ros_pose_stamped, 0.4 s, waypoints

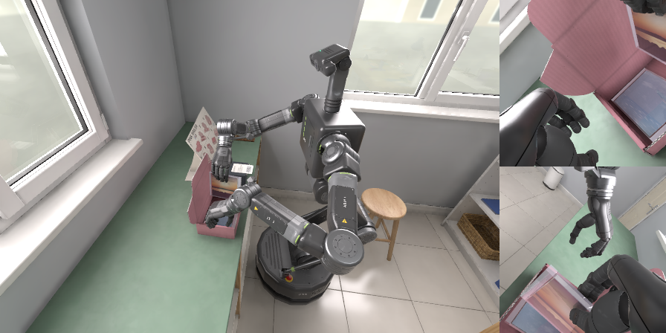R 438 111 959, 4 13 -99, 10 99 13, 4, tips 16 34 124, 20 55 126, 5 53 125, -13 50 122, -27 50 110. L 440 299 901, 0 0 -100, -94 34 0, 31, tips 15 -24 124, 21 -70 126, 4 -70 125, -12 -70 122, -27 -73 109. Base. Camera 367 871 1611, -3 -79 -61, -100 2 3
right_pose: {position: {x: 0.4375, y: 0.1115, z: 0.9591}, orientation: {x: 0.053, y: 0.996, z: 0.064, w: 0.018}}
right_gripper: {position: 0.0044}
right_thumb: {thumb_x: 0.0156, thumb_y: 0.0343, thumb_z: 0.1238}
right_index: {index_x: 0.0205, index_y: 0.0548, index_z: 0.1255}
right_middle: {middle_x: 0.0047, middle_y: 0.0526, middle_z: 0.1251}
right_ring: {ring_x: -0.0126, ring_y: 0.0497, ring_z: 0.1215}
right_little: {little_x: -0.0271, little_y: 0.0504, little_z: 0.1096}
left_pose: {position: {x: 0.4405, y: 0.2990, z: 0.9014}, orientation: {x: 0.573, y: -0.820, z: 0.001, w: 0.002}}
left_gripper: {position: 0.0311}
left_thumb: {thumb_x: 0.0146, thumb_y: -0.0240, thumb_z: 0.1242}
left_index: {index_x: 0.0207, index_y: -0.0701, index_z: 0.1256}
left_middle: {middle_x: 0.0042, middle_y: -0.0701, middle_z: 0.1250}
left_ring: {ring_x: -0.0123, ring_y: -0.0702, ring_z: 0.1217}
left_little: {little_x: -0.0274, little_y: -0.0726, little_z: 0.1090}
base: {forward: 0.0000, left: 0.0000, turn_left: 0.000}

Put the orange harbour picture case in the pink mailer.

right_pose: {position: {x: 0.4628, y: 0.1618, z: 0.9069}, orientation: {x: 0.022, y: 0.983, z: 0.176, w: 0.038}}
right_gripper: {position: 0.0000}
right_thumb: {thumb_x: 0.0136, thumb_y: 0.0601, thumb_z: 0.1129}
right_index: {index_x: 0.0204, index_y: 0.0406, index_z: 0.1195}
right_middle: {middle_x: 0.0047, middle_y: 0.0456, middle_z: 0.1221}
right_ring: {ring_x: -0.0117, ring_y: 0.0461, ring_z: 0.1203}
right_little: {little_x: -0.0272, little_y: 0.0486, little_z: 0.1087}
left_pose: {position: {x: 0.4405, y: 0.2989, z: 0.9014}, orientation: {x: 0.573, y: -0.820, z: 0.001, w: 0.002}}
left_gripper: {position: 0.0312}
left_thumb: {thumb_x: 0.0148, thumb_y: -0.0242, thumb_z: 0.1242}
left_index: {index_x: 0.0206, index_y: -0.0702, index_z: 0.1255}
left_middle: {middle_x: 0.0044, middle_y: -0.0703, middle_z: 0.1249}
left_ring: {ring_x: -0.0122, ring_y: -0.0702, ring_z: 0.1216}
left_little: {little_x: -0.0275, little_y: -0.0727, little_z: 0.1090}
base: {forward: -0.0001, left: 0.0000, turn_left: 0.000}
